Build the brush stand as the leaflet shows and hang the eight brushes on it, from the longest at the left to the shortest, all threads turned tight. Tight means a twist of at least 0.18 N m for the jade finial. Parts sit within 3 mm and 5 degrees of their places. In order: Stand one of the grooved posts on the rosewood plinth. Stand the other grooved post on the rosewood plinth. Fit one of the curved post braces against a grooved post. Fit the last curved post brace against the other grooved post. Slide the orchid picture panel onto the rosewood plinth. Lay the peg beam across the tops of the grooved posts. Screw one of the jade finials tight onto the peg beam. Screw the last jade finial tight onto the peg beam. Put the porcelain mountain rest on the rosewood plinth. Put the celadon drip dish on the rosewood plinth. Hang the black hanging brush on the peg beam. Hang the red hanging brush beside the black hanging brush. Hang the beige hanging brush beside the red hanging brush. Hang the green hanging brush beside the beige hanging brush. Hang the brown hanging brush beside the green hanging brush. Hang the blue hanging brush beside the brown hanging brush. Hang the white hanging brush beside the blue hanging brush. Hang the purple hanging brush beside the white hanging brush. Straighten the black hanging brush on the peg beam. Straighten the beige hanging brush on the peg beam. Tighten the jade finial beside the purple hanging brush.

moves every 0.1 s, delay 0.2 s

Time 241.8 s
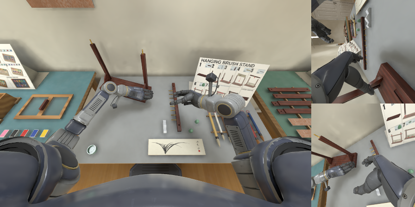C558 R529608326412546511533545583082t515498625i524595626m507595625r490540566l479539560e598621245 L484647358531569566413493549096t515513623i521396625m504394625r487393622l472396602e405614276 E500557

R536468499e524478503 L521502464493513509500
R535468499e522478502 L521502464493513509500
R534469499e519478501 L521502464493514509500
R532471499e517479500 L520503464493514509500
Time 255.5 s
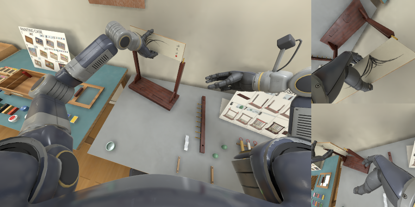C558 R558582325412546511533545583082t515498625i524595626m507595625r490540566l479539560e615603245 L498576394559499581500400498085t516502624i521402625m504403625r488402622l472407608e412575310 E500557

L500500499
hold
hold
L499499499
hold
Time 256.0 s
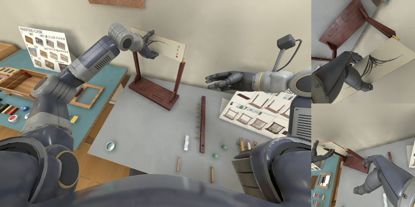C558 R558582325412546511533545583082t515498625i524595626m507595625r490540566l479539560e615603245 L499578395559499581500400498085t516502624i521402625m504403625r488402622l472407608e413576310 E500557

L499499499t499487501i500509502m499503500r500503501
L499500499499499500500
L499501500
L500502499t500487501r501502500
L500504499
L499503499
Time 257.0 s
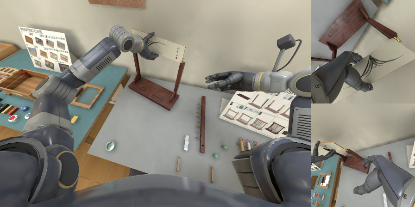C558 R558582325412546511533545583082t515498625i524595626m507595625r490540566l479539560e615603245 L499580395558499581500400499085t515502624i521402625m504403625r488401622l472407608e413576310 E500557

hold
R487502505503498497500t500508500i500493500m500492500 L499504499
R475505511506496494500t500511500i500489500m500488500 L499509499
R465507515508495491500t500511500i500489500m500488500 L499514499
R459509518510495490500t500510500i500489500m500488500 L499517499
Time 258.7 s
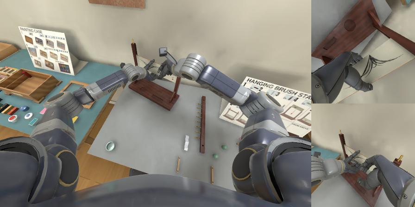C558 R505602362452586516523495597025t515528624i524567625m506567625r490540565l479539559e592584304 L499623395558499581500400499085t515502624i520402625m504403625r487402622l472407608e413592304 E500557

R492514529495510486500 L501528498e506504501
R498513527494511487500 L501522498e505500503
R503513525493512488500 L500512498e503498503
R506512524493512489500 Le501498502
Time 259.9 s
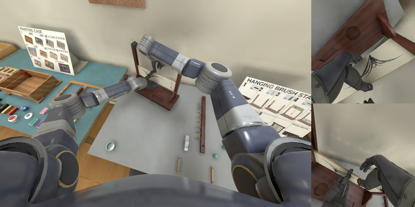C558 R506617391500600500557500582028t515526624i524568625m506568625r491540566l479539560e553570318 L499639395558499581500400499085t515502624i520402625m503403625r487402622l472407608e415593304 E500557

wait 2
R501500499 L501499499
hold
R502499498
L501499499
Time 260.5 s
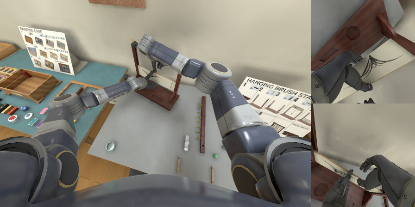C558 R506617391500600500557500582028t515526624i524568625m506568625r491540566l479539560e553570318 L499639395558499581500400499085t515502624i520402625m504403625r488401622l472407608e415593304 E500557

hold
hold
R500506499t500504500i500496500m500496500
R500512499500501499500
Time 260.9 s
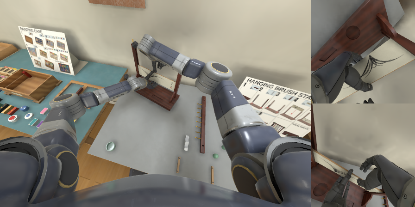C558 R506617391500600500557500582028t515526624i524568625m506568625r491540566l479539560e553570318 L499639395558499581500400499085t515502624i520402625m504403625r488401622l472407608e415593304 E500557

R500516499t500501500i500501500m500501500
R501517499t500505499i500499500m500499500r500500499l500500499
R501516499t500501500i500498500m500498500r499500500l501500500 Lt501487501i500509501m499503500r499503501
R501515499t500503499i500498500m500498500
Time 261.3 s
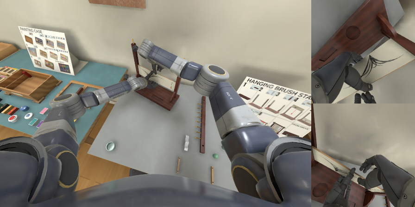C558 R506623391501600500558500582023t515529624i524567625m506567625r491540566l479539560e552572318 L499639395558499581500400499085t515502624i520402625m504403625r488401622l472407608e415593304 E500557

R501512499t500507498i499496499m500496499r500501498l500500498
R501509499t500499500i500499500m500499500r500500501l500501500 Lr500502500
R500505498r500500501l500500501
Rt500499502i501498501m500497501
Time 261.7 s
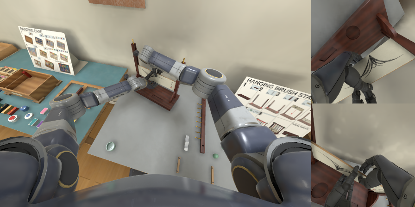C558 R506629391501600500558500582013t516535623i523563625m506563625r490541564l479539558e551576317 L499639395558499581500400499085t515502624i521402625m503403625r487402622l472407608e415593304 E500557

Rt500502501i500496501
Rt500504500i500495500m500495500
Rt500506500i500493500m500494500
Ri500493500m500495500
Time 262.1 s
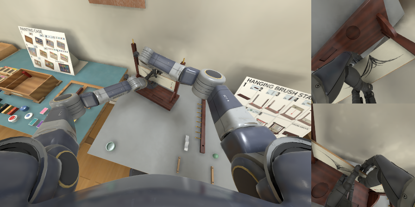C558 R506630391501600500558500582011t515534625i524559626m506559625r490540566l479539560e551577317 L499639395558499581500400499085t515502624i521402625m503403625r487402622l472407608e415593304 E500557

R501499499t500505500i500493500m500495500
Rt500502499i499497499m500498499
Rt500506498i499496498m500497498r500500499l500500499
Rt501511496i498495497m499496497r500500497l501500497
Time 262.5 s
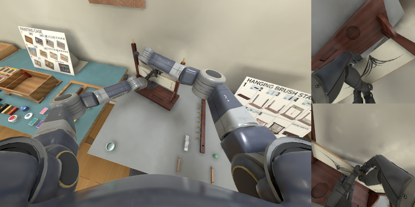C558 R506630391501600500558500582003t515537625i525555627m507555626r490540566l479539560e551577317 L499639395558499581500400499085t515502624i521402625m503403625r487402622l472407608e415593304 E500557

R500499498499500500500
Ri499497498m500498499r500500497l501501497e498496500
Rt501510497i500496498r500500497l501500497
Ri500496498l500500498
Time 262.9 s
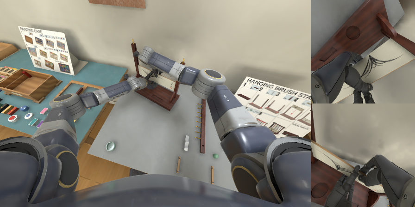C558 R506630391501600499558500582001t515537625i523553626m506554625r490540563l479539557e551577317 L499639395558499581500400499085t515502624i521402625m503403625r487402622l472407608e415594304 E500557

Ri499496498r500500497l500500498
hold
Ri499497498r500501497l500501498
hold
hold
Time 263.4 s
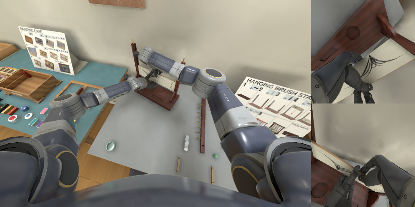C558 R506630391501600499558500582002t515537625i524553626m507554625r490540559l479540554e551576318 L499639395558499581500400499085t515502624i520402625m503403625r487402622l472407608e415594304 E500557

Ri499496498r500501499l500501498 Lt500490501i500507501m501502500r501502500
Lt500497500i500502500m500501500r500501500
Lt500501500i500499500m500499500r500499500l500499500
Ri499496498r499501499 Lt500502500i500498500m500498500r500498500l500498499
Lt500503500i500497500m500496500r500496500l500497499
Lt500504500i500496500m500495500r500495500l500495498
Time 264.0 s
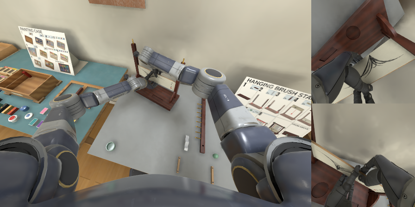C558 R506630391501600499558500582002t515537625i524553626m507554625r490542557l478541551e551576317 L499639395558499581500400499088t515505624i521400625m504402625r487400622l472407608e415593304 E500557

R501499499 Lt500505500m500496500r500496500l499491496
Ll500493496
hold
hold
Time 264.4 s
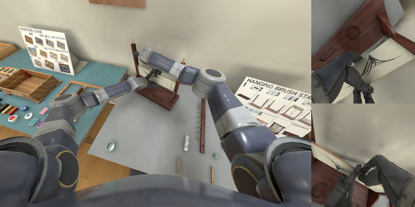C558 R506630391501600499558500582002t515537625i524553626m507554625r490542556l478541551e551576317 L499639395558499581500400499096t514510624i521396625m504397625r487396622l472400605e415593304 E500557

L500499498t501502500i500498500m500497500r500498500l499495498
L498499495l499495497
L495499491
L492500487
L491500484
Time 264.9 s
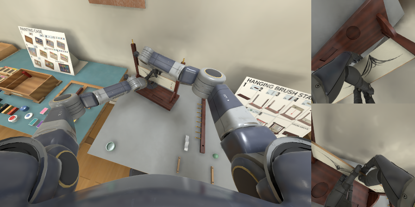C558 R506630391501600499558500582002t515537625i524553626m507554625r490542556l478541551e551576317 L499639395558499581500400499096t515512623i521395624m504394626r487394622l472397603e414594304 E500557

L488499481
Ri499497498m500499500r500501499 L487499480
L488500481
L490500483
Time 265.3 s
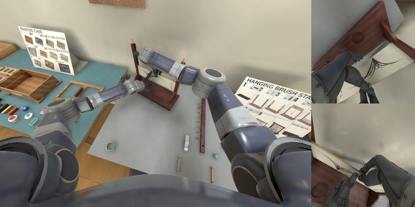C558 R506630391501600499558500582002t515537625i524553626m507554625r490542556l478541551e551576317 L494639388558499581500400499096t516512623i521394624m504394625r487393622l472396602e409596298 E500557

L495499490
L499499496
R501503499
R501507499
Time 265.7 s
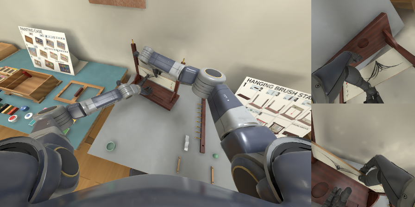C558 R506630391501600499558500582002t515537625i523553626m507554625r490543556l478541551e551576318 L490639382558499581500400499096t516512623i521394624m504394625r487393622l472396602e404598293 E500557

R501510498
R501511498
R501512499
R501513499
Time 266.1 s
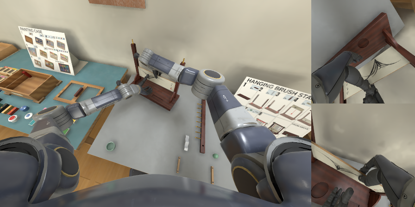C558 R506634391501600499558501582002t515537625i523553626m507554625r490543556l478541551e551578317 L490639382558499581500400499096t516512623i521394624m504394625r487393622l472396602e403598293 E500557

R500513499501500501500
R501513498
R501511498
R501507499
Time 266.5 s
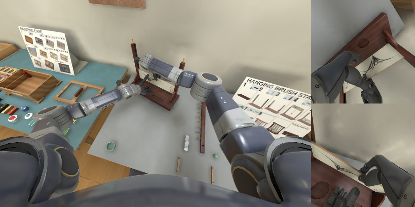C558 R506639391500600499558500582002t515537625i523553626m507554625r490543556l478541551e550580316 L490639382558499581500400499096t516512623i521394624m504394625r487393622l472396602e403598293 E500557

R501503499
hold
hold
hold
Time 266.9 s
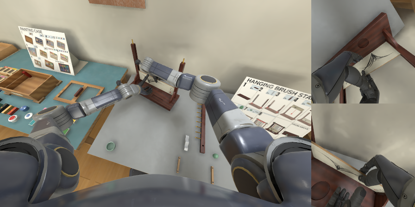C558 R506643391500600500558500582002t515537625i523553626m507554625r490543556l478541551e550582316 L490639382558499581500400499096t516512623i521394624m504394625r487393622l472396602e403598293 E500557

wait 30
R501500499499500500500
R501501500
R500502500499500500500
R501503499
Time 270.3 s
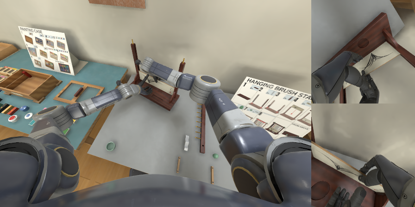C558 R507644391500600499558501581002t515537625i523553626m507554625r490543556l478541551e549582316 L490639382558499581500400499096t516512623i521394624m504394625r487393622l472396602e403598293 E500557

R501503499
R501503499
hold
hold
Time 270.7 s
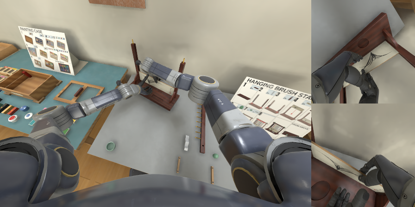C558 R507645391500600498558502581002t515537625i523553626m507554625r490543556l478541551e548583316 L490639382558499581500400499096t516512623i521394624m504394625r487393622l472396602e403598293 E500557

hold
hold
hold
hold
hold
Rt502511496i500497498m499498499
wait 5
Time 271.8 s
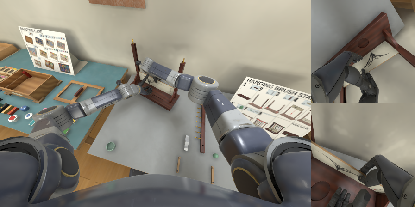C558 R507645391500600498558501581002t515536624i524552626m506554625r490543556l478541551e548583316 L490639382558499581500400499096t516512623i521394624m504394625r487393622l472396602e403598293 E500557

hold
hold
hold
hold
hold
hold
hold
hold
hold
hold
hold
hold
hold
hold
hold
hold
hold
hold
hold
hold
hold
hold
hold
hold
hold
Ri499497498m500499500
hold
hold
hold
hold
hold
hold
hold
hold
hold
hold
hold
hold
hold
hold
hold
hold
hold
hold
hold
hold
hold
hold
hold
Ri499496498
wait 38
Rt501510497i500501500
Rt500504499i500499500m500499500
Rt500499500i500501500m500501500
Rt500498500i500501500m500502500
Rt500497500i500503501m500503500
Rt500497500i500506501m500504500
Rt500494500i499509499m500506500r500499502l501499502
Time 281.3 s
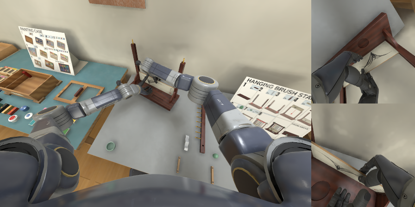C558 R506645391500600498558501581004t515534625i523552626m506555626r490543556l478541551e548583316 L490639382558499581500400499096t516512623i521394624m504394625r487393622l472396602e403598293 E500557

Rt500497500i500511500r500498506l501498505
Rt501500500i501507499r500499505l500499504
Ri501503499l500499502
Rt500501500r500500502l500499504
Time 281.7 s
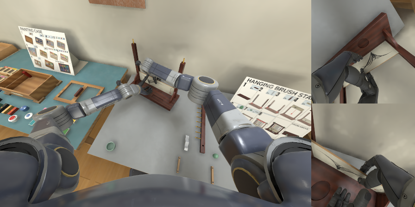C558 R506646391500600498558502581016t515529625i523560626m506561626r490542558l479540553e548583316 L490639382558499581500400499096t516512623i521394624m504394625r487393622l472396602e403598293 E500557

R501495499t500495500i500505500m500506500r500500502 L501500495499498498500
R501490499i500505500r500500502l501500503 L501499489496494496500
R500486497i500504500r500500502 L500499483494491494500
R498484493r500500502e503491503 L501499478492489493500
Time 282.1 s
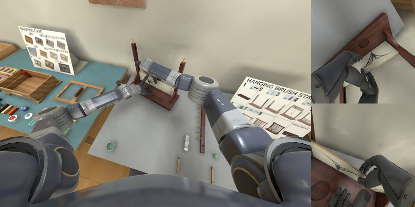C558 R506645391500600498558502581019t515529625i524564626m506564626r490541563l478539558e548583316 L490639381557499582499400500096t516512623i521394624m504394625r487393622l472396602e404599292 E500557

R495483488l500500501 L501498476491488492500
R492483482500499500500r500499501 L501498476491487491500
R493484474500497500500r500499501 L501498476491487491500
R497485468500494500500 L501498476490487491500
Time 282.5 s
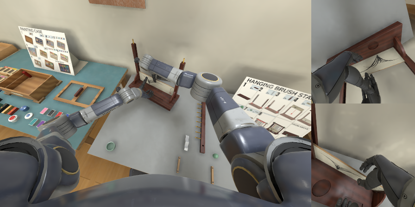C558 R505639389500600498558501582027t515526625i524568626m506568626r490541565l479539559e550580317 L489639373544504590488401511096t516512623i521394624m504394625r487393622l472396602e405607285 E500557

R506486462500491500500 L501498476490487491500
R514485459500488500500e542501496 L501499476490487491500
R519485457499485501500e546499493 L501498478491487491500
R521485456499484500500e546501489 L501498480491487491500
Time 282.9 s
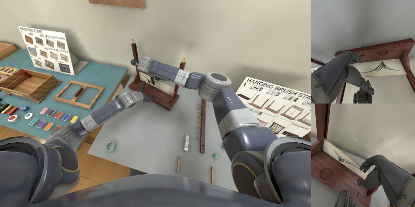C558 R505631374500600499549500587028t515525625i524568626m506568626r490540566l478539560e565580316 L488638362525515596469408522096t516512623i521394624m504394625r487393622l472396602e409617276 E500557

R522485456499484500500e543499487 L501498483490487491500
R521485456499484500500e541498485 L501498486490487491500
R521485457500484500500e539499482 L500498489491487491500
R520486459500485500500e536498481 L500498491491487491500
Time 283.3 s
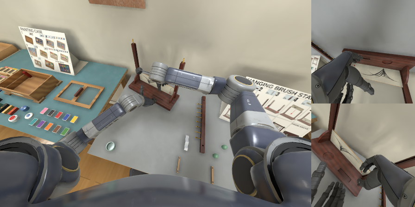C558 R513624355500600500527500596028t515525625i524568626m506568626r490540566l478539560e584579310 L488638354508527596452417528096t516512623i521394624m504394625r487393622l472396602e414622272 E500557

R517487464499487500500e532498482 L500498492490487491500
R514489470499489500500e525498484 L500498493490487491500
R509494481499492500500e515497489 L500498493490487491500
R503498492e505497496 L499498493491487491500
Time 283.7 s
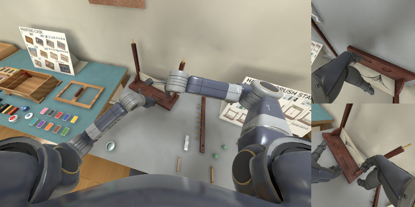C558 R520619340500600500508500600028t515525625i524568626m506568626r490540566l478539560e595579304 L487638351496540592438427529096t516512623i521394624m504394625r487393622l472396602e418624272 E500557

L499498494491488491500
L499498494490488491500
L499498495490487491500
L499498496491487491500
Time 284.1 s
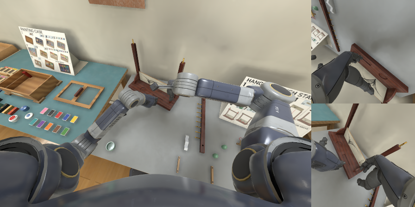C558 R522617335500600500501500600028t515525625i524568626m506568626r490540566l478539560e600578301 L486638348486554583423441525096t516512623i521394624m504394625r487393622l472396602e421625273 E500557

L499498496491487491500
L498498497490487491500
L498498497490487491500
L498498497491487491500
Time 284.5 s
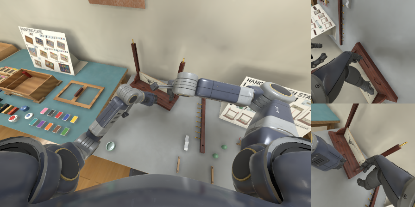C558 R522618335500600499501501600028t515525625i524568626m506568626r490540566l478539560e600578301 L486638346479568570412456516096t516512623i521394624m504394625r487393622l472396602e424626274 E500557

L499498496491488492500
L498498496490488491500
L498498496490487491500
L498499496490487491500
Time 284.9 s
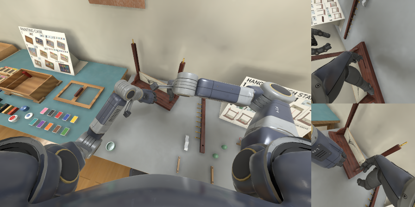C558 R522618335500600499501501600028t515525625i524568626m506568626r490540566l478539560e600578301 L485638344477582552404471503096t516512623i521394624m504394625r487393622l472396602e426626275 E500557

L498499496491487491500
L497499495491487491500
L497498494490487491500
L497498495490487491500
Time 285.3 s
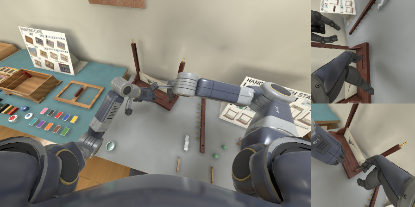C558 R522618335500600499501501600028t515525625i524568626m506568626r490540566l478539560e600578301 L484638342479591537402482489096t516512623i521394624m504394625r487393622l472396602e427627275 E500557

L497499495490487491500
L497499495491487491500
L497499495491488492500
L497499495491488492500
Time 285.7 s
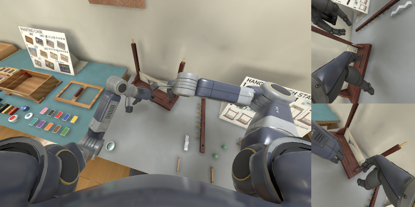C558 R522618335500600499501501600028t515525625i524568626m506568626r490540566l478539560e600578301 L483638339487597518405493471096t516512623i521394624m504394625r487393622l472396602e429628273 E500557

L497499495492489493500
L498500496494492494500
L499500497496495496500
hold
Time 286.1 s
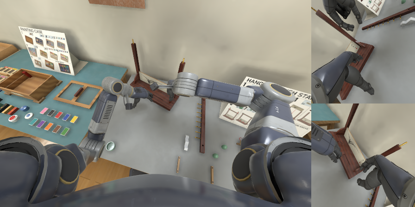C558 R522618335500600499501501600028t515525625i524568626m506568626r490540566l478539560e600578301 L482637337497600503411499455096t516512623i521394624m504394625r487393622l472396602e430629270 E500557

L500499499
hold
hold
hold
hold
